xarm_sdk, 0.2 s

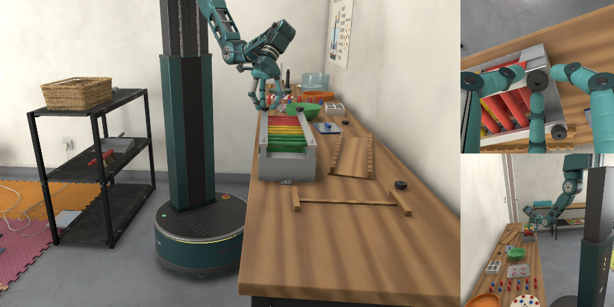R 549 -46 118, 0 0 -100, -3 100 0, 35, tips 0 -26 152, 22 13 152, -22 13 152. Base. Camera 1455 -784 355, -79 52 -33, 55 83 -1
arm.set_servo_cartesian([549.2, -46.0, 118.2, -180.0, -0.1, -178.2])
arm.set_gripper_position(199)
arm.move_thumb(0.0, -25.6, 152.0)
arm.move_index(22.5, 13.0, 152.1)
arm.move_middle(-21.9, 12.6, 152.1)
base.move(0.0, 0.0, 0.0)

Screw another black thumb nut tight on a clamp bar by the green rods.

arm.set_servo_cartesian([549.5, -45.5, 133.4, -180.0, -0.1, -175.8])
arm.set_gripper_position(177)
arm.move_thumb(0.0, -23.7, 151.5)
arm.move_index(19.4, 11.3, 151.6)
arm.move_middle(-18.7, 11.0, 151.5)
base.move(0.1, 0.0, 0.0)
